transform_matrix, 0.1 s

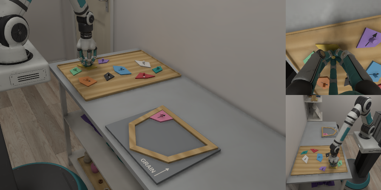R 460 245 28, 0 0 -100, 43 -90 0, 9, tips 0 -12 148, 11 -4 148, 7 10 148, -8 10 148, -12 -4 148. Base. Camera -70 -1023 641, 51 70 -51, 83 -56 6
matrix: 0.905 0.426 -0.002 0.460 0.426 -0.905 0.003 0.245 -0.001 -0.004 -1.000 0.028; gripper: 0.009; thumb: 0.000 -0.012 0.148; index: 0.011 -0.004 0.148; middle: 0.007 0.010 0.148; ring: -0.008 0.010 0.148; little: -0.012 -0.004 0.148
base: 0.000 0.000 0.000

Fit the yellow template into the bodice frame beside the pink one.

matrix: 0.905 0.426 -0.003 0.461 0.426 -0.905 0.003 0.244 -0.001 -0.004 -1.000 0.034; gripper: 0.000; thumb: 0.000 0.004 0.137; index: -0.011 0.004 0.131; middle: -0.007 -0.011 0.131; ring: 0.006 -0.009 0.131; little: 0.012 0.004 0.131
